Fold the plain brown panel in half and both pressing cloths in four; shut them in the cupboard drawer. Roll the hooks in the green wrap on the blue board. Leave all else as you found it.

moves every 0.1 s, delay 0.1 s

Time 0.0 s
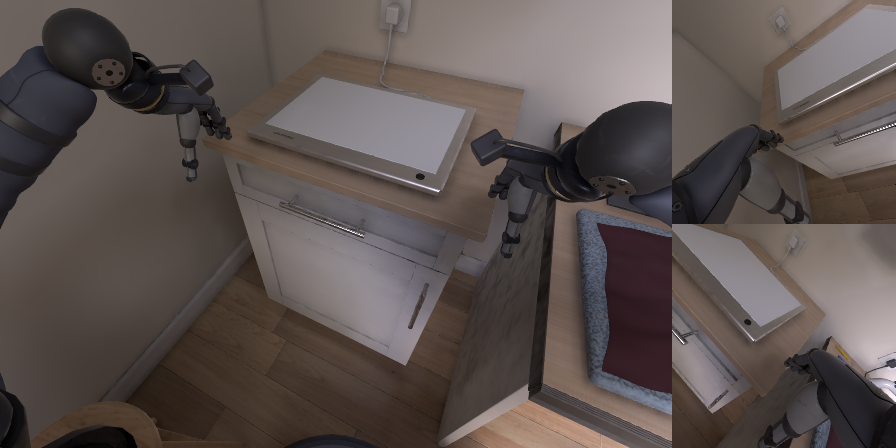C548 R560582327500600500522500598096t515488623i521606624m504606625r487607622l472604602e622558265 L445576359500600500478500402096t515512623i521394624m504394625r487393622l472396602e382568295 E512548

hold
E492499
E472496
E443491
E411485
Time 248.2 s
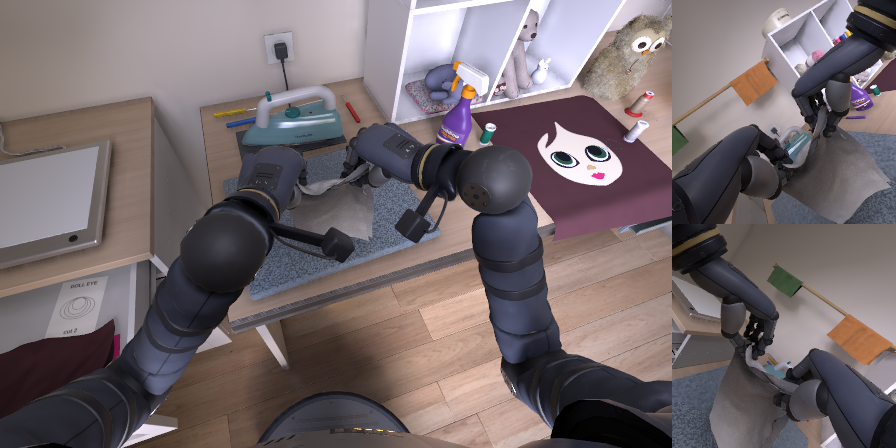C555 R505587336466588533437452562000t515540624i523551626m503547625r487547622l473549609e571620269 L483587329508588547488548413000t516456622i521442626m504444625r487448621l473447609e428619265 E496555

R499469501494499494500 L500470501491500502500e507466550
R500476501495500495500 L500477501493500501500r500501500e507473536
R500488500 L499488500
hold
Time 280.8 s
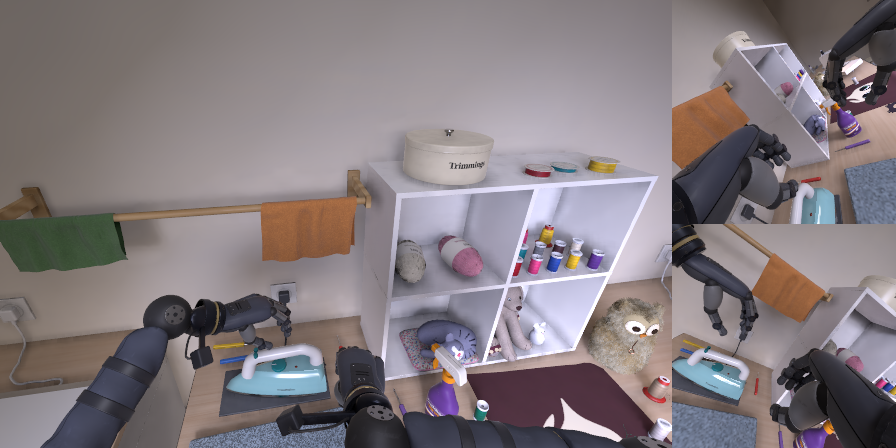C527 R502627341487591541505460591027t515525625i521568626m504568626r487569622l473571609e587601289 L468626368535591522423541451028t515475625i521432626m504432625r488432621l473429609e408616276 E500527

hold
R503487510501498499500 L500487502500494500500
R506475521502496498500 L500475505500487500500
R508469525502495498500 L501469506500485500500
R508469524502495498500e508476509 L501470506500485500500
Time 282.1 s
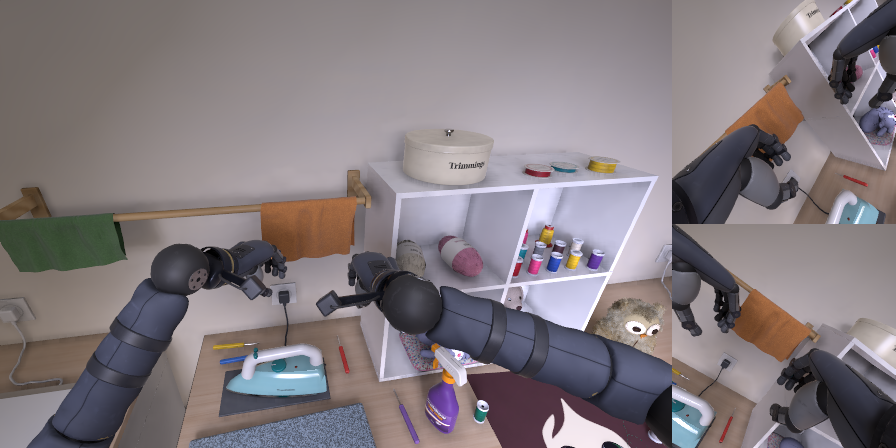C527 R509592370487588546486453587027t515525625i521568626m504568626r487569622l473571609e593578297 L467592376517591537463541416028t515475625i521432626m504432625r488432621l473429609e414608287 E500527

R500474525502498499500 L500472515499492501500
R500473526 L500473516499492501500
R500473526502498499500 L501472516498492501500
R500473525502498499500e490481508 L501472515498492500500
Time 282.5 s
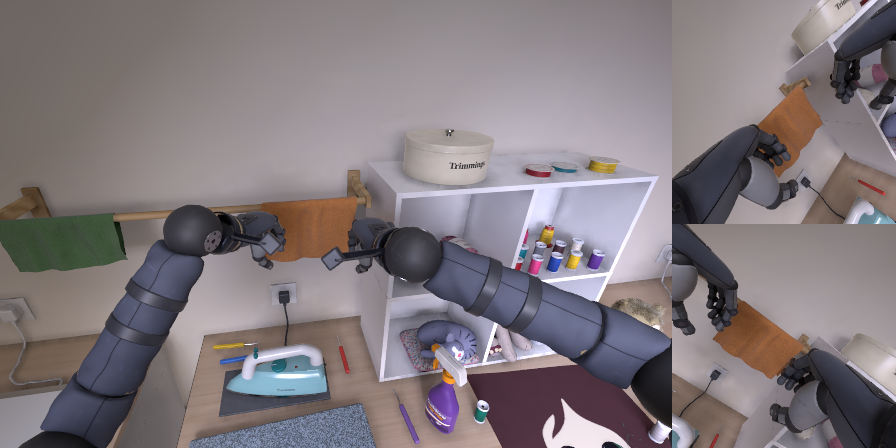C527 R510582380487588547484452586027t515525625i521568626m504568626r487569622l473571609e591573300 L468582382512592537472539412028t515475625i521432626m504432625r488432621l473429609e418601294 E500527

R500473525503498499500e489481508 L501472515499492500500
R500473525e487483508 L501472515499492501500
R499474525502498499500e487484507 L500471515499492501500
R499474526502498499500 L500473516499493500500e509469514
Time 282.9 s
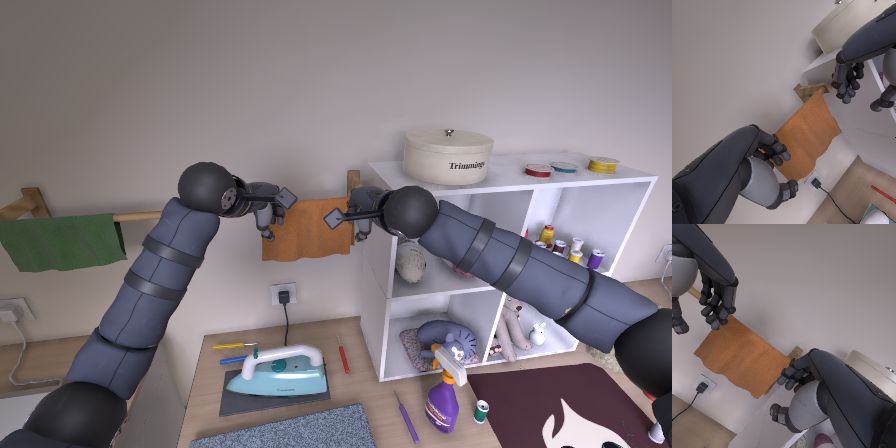C527 R510571391487586549481450584027t515525625i521568626m504568626r487569622l473571609e586565303 L468570388507593536483536408028t515475625i521432626m504432625r488432621l473429609e424590302 E500527

R498482530 L497481525499494500500e504468511
R496490535501500500500 L494490534499495500500e507470510
R494495538502500500500 L492494539499495500500
R494496539 L492495541499495500500
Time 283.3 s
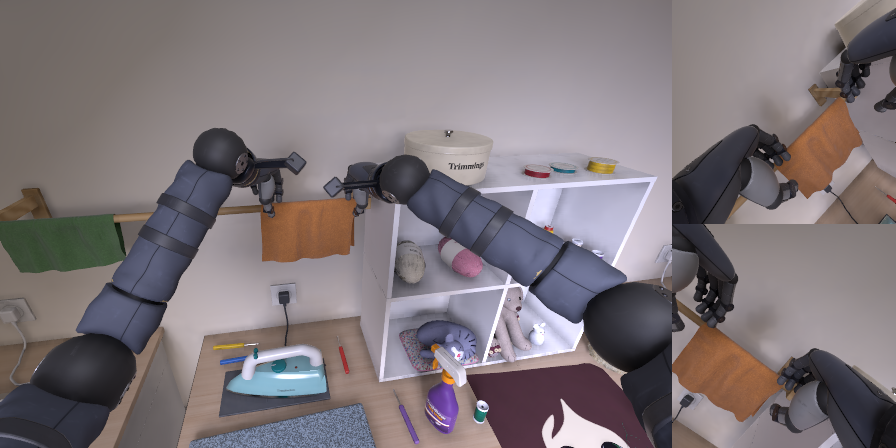C527 R508564405487586550479449583027t515525625i521568626m504568626r487569622l473571609e578559307 L466563400504594534491534406028t515475625i521432626m504432625r488432621l473429609e428577307 E500527

R495495538 L492494540499495501500
R496496535 L493495537499496501500
R497502524 L496503524500497500500
R497510514 L499512511
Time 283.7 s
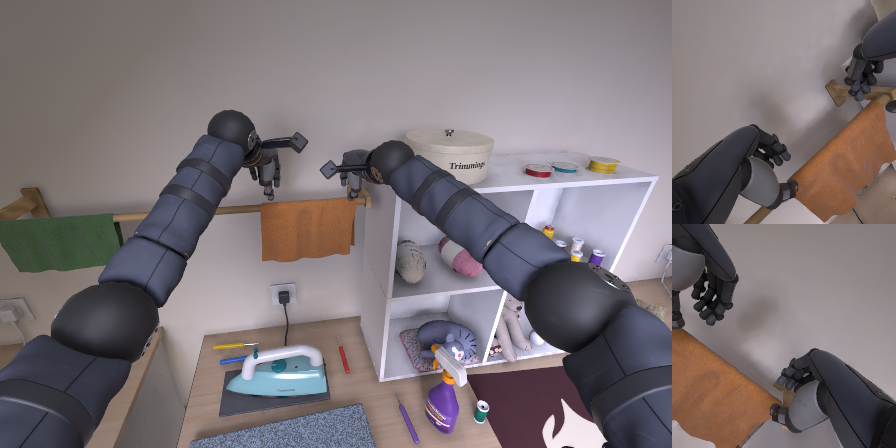C527 R506563420487585550479448583027t515525625i521568626m504568626r487569622l473571609e561555309 L463561416501595531497531405028t515475625i521432626m504432625r488432621l473429609e437561310 E500527

R498514509 L499517506
R497514508 L500516506
R498510505 L501510504
L501503501
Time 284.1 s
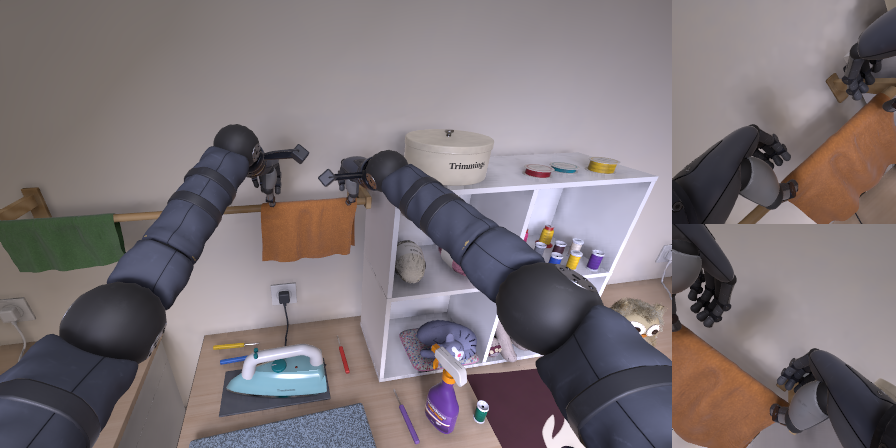C527 R505568424487585551479448582027t515525625i521568626m504568626r487569622l473571609e554555310 L463568419501595532498532405028t515475625i521432626m504432625r488432621l473429609e439561310 E500527

R501500500
hold
R500499499 L500500499
hold
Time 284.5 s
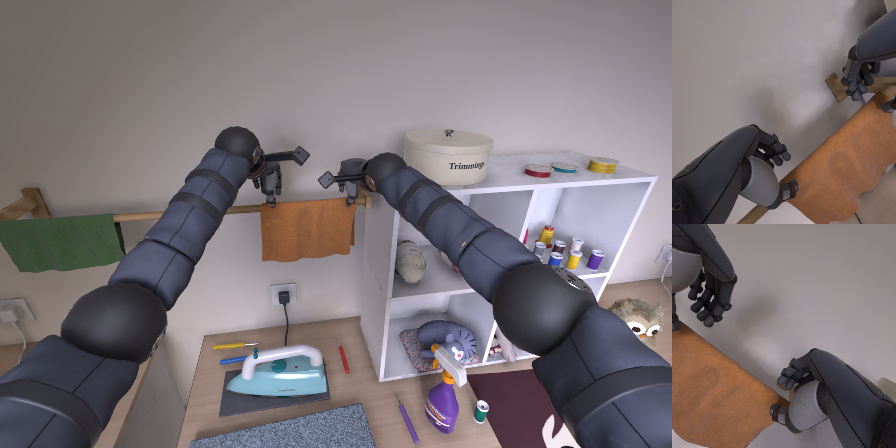C527 R505569425487585551479447582027t515525625i521568626m504568626r487569622l473571609e553556310 L463568419501595532497532405028t515475625i521432626m504432625r488432621l473429609e439562310 E500527

hold
R500503502 L500503501
R499505503 L500505502
R498506503 L500507502
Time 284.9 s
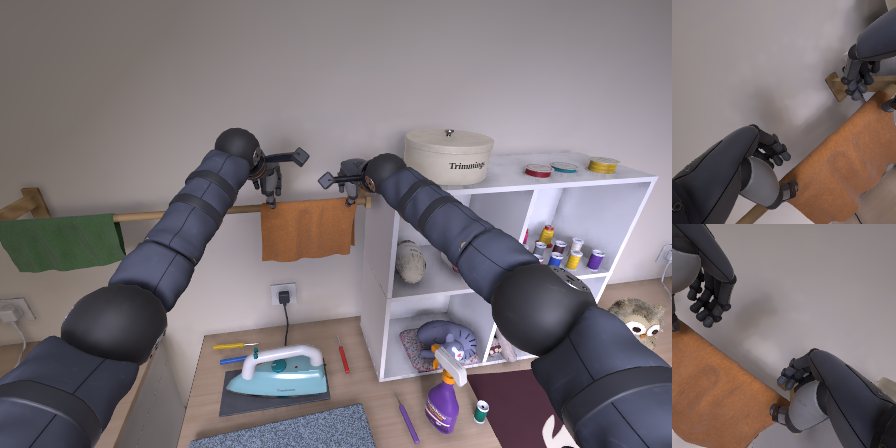C527 R505570425487585551479447582027t515525625i521568626m504568626r487569622l473571609e552556310 L463569419501595532498532405028t515475625i521432626m504432625r488432621l473429609e439562310 E500527

R499506503 L500507502
R500506504 L500508502
R499505503 L501507502
R499503502 L501504501
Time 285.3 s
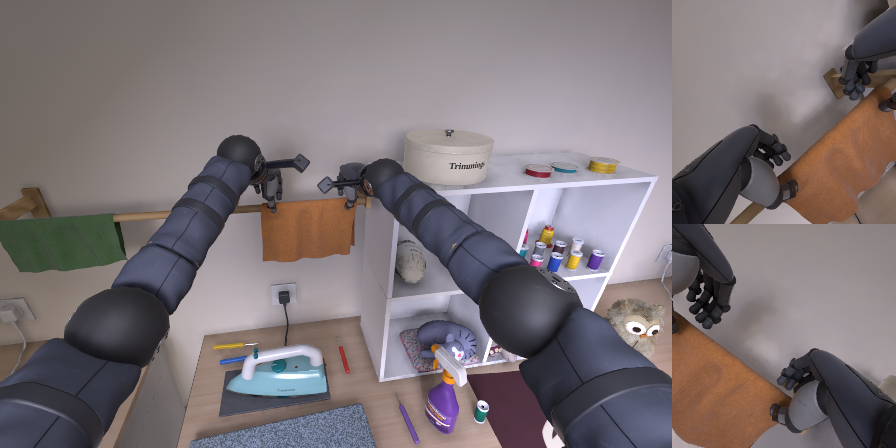C527 R505572427487585551479448582027t515525625i521568626m504568626r487569622l473571609e549556310 L463572420501595532498532405028t515475625i521432626m504432625r488432621l473429609e440563310 E500527

Lt500499500
L500500500
Rt500505500i500494500m500495500r500496500l500496500 Lt500495500i500505500m500505500r500503500l500504500
Rt500506500m500494500r500495500l500495500 Lt500494500i500506500r500504500l500505500
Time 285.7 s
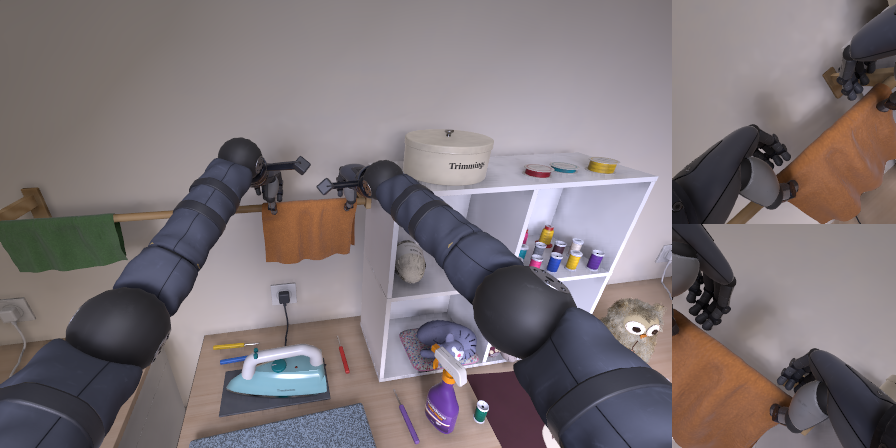C527 R505573427487585551479447582027t515525625i521567626m504568626r487569622l473571609e547556310 L463573421501595532498532405028t515475625i521432626m504432625r488432621l473429609e440563310 E500527

Rt500506500i500493500m500494500r500495500l500495500 Lt500494500i500506500m500506500r500504500l500505500
Rt500507499i500493499m500494499r500495500l500495500 Lt500493500i500506500m500506500r500504500l500505500
Rt500508499i500493500m500494500r500495500l500495500 Lt500491499i500506500m500506500r500504500l500505500
Rt500504499i500493500m500495500r500495500l500495500 Lt500496499i500506500m500506500r500504500l500505500
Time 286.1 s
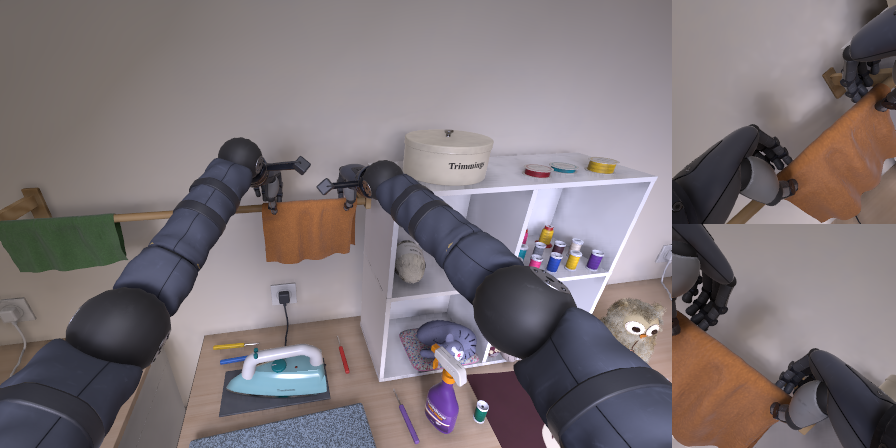C527 R505573427487585551479447582018t515527625i521560626m504560625r487562622l473564609e547556310 L463572421501595532497532405019t515473626i521440626m504440626r488437621l473436609e440563311 E500527

Ri500492499m500494500r500495500l500495500 Li500508499m500506499r500504500l500505500
Ri500496498m500493499r500495500l500495500 Li500509499m500506500r500504500l500505500
R500502500500500500500m500492499r500495500l500495500 Li499504499m500506500r500504500l500505500
Rt500507498i499494498m500497498r500493500l500493500 Lm500507499r500504500l500505500
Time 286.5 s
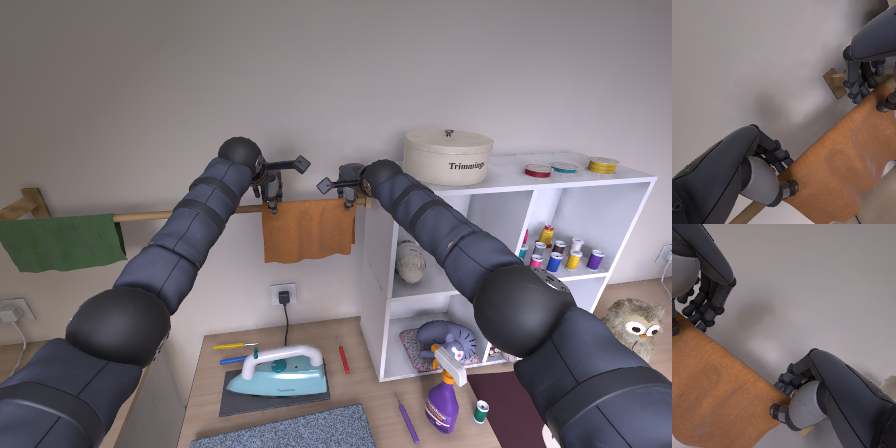C527 R505572427487585551479447582017t515525625i522558626m503557627r487556622l473558609e547556310 L463572421501594533498533406016t515475626i522443627m504445627r488442621l473442609e440563310 E500527

Rt501512497i499492498m501496497r500493500l500493500 Lt500492498i499506498m500503498r500506500l500507500
Rt501515497i499490498m501495497 Lt501488498i500509498m501504498r500509500l500507500
Rt501515497r501495498 Lt501484496i500511497m501505497
Rr501494497
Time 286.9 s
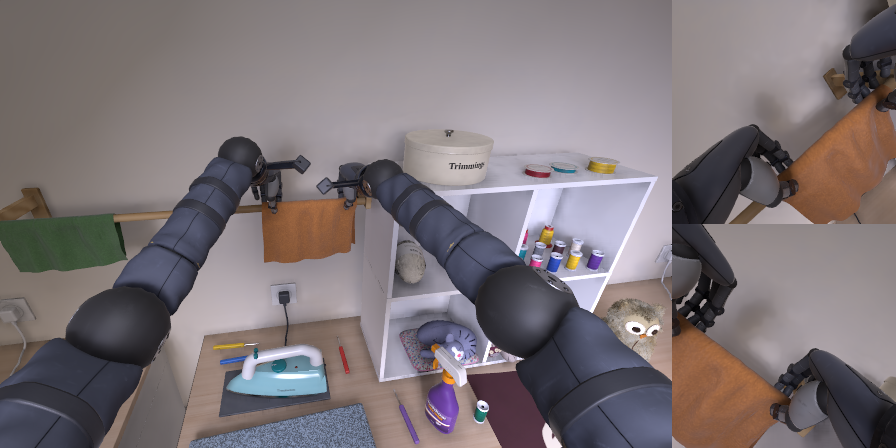C527 R505572427487585552479447582015t515526625i521557627m504556626r486554624l473550609e548556310 L463572421501594533498533406015t515474625i521443627m504445627r487450622l472450609e440563311 E500527

Rt501515497i499490497m500495498 Lm500506497
Rl500499500
Lt500487497i499510497
Rt501516496i499489496m501494498
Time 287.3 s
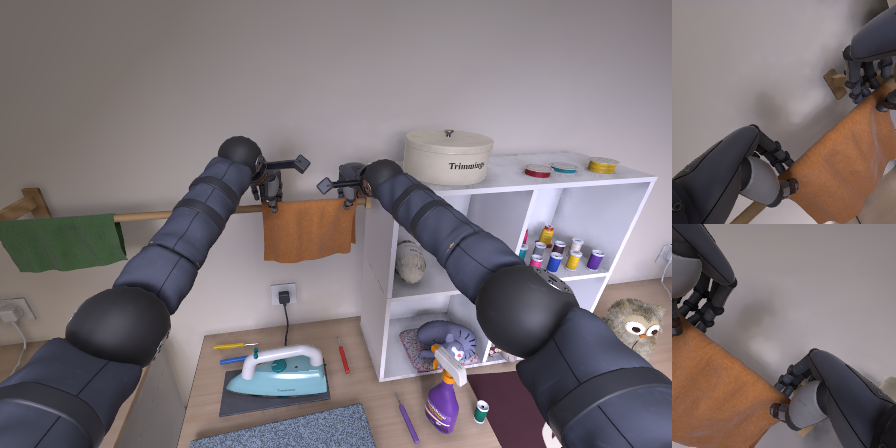C527 R505572427487585552478447582015t515526626i521557627m504556626r486554623l473550609e548556310 L463572421501594533497533406014t516473625i522444627m503445626r487450623l473452609e440563311 E500527

hold
Lm501505498
hold
hold
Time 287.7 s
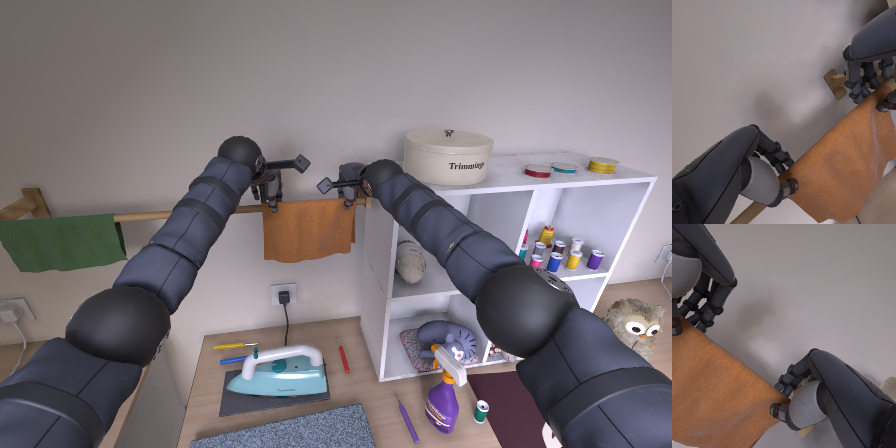C527 R505572427487585552478447582015t515526626i521557627m504556627r486554623l473549609e548556310 L463571421501594533497533406014t516473625i522444627m504445626r487451622l473452609e440563311 E500527

hold
hold
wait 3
R501503500 L500503500
R501502500 L500502500
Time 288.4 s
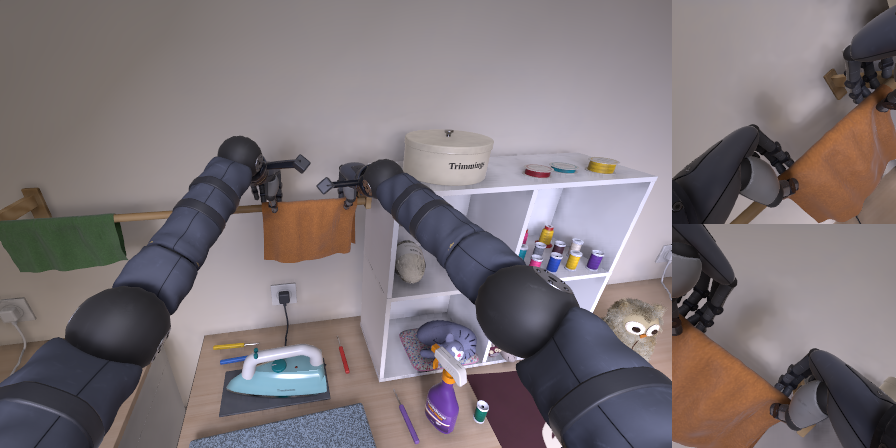C527 R505572427487585552478447582015t515526626i521557627m504556627r486554623l473549609e548556310 L463571421501594533497533406014t516473625i522444627m504445626r487451622l473452609e440563311 E500527

hold
R501501499 L500501499
L500500499
R501501499t501515497i500490497m500495498r501496498 L500500499
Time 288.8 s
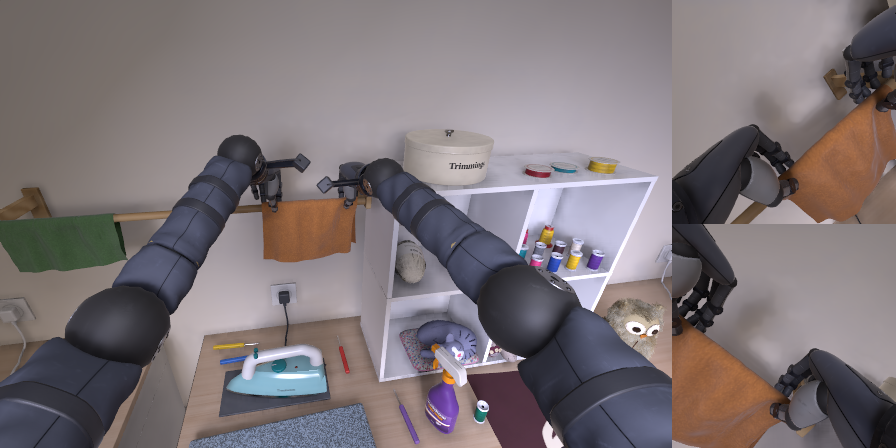C527 R505571427487585552479447582014t515527625i521556627m504556627r486553623l473549609e549556310 L463571420501595533498533406013t516473625i522444627m504446626r487451622l473452609e440563310 E500527

R501501499t501514497 L500500499
R501500499 L500500499
R501501499m500495498 L500500499m500505498
R501502500t500513497 L500501500
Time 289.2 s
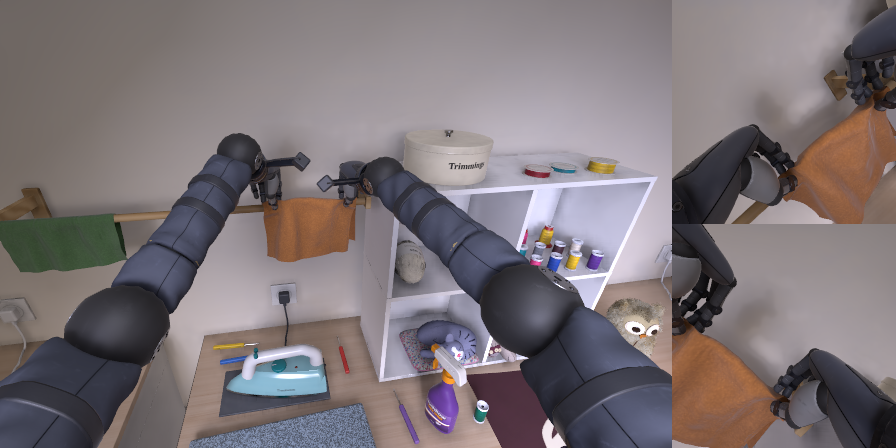C527 R505570426487585552479447582006t516531625i522553626m504553626r487550621l473549609e549556310 L463570420501594533498533406004t516467624i522448626m504448626r488453621l473452609e440563311 E500527

Rt500510497i499494498m500497499 L500502502t500494499i499506498
R500503502 L500502502t500494499
R501503501 L500501501i499506498m500502499
R501502501 Lt500494498i499507497m500503499
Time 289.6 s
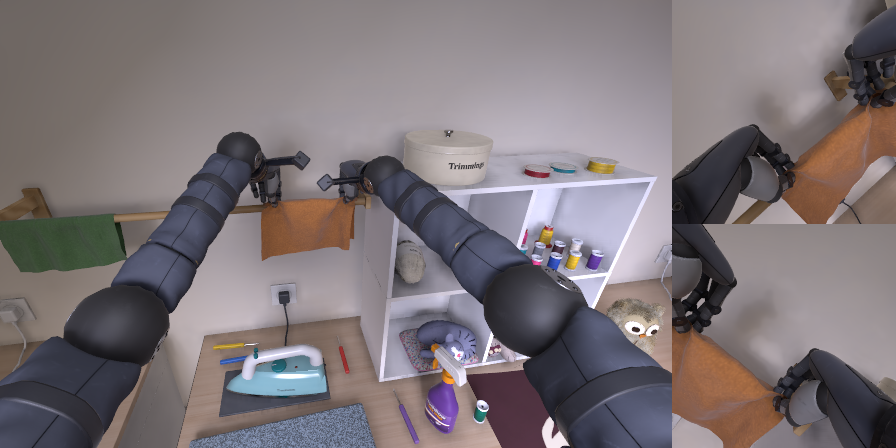C527 R505570426487585551479447582000t515536624i521551625m504551625r487549621l473549609e550556310 L463570420501595533498533406000t516464624i521448626m504450625r488453621l473452609e440563311 E500527

R501502500 L500500501t500494498
R501501500 L500499500
hold
R501500500 L500499500
